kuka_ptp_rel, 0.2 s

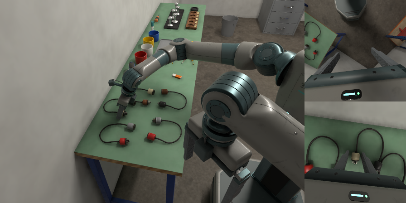R joints 49 71 -50 95 -121 84 -113, 600 -617 20, 23 -25 -94, -72 -69 0, 50. L joints 105 9 -75 78 -79 110 -108, 613 -13 333, 0 0 -100, 0 100 0, 128. Torso joints 641. Camera 850 141 829, -37 -63 -69, -85 53 -3

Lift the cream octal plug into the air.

R: PTP_REL {A1 0.00, A2 -0.05, A3 -0.02, A4 -0.10, A5 -0.03, A6 -0.04, A7 -0.05}
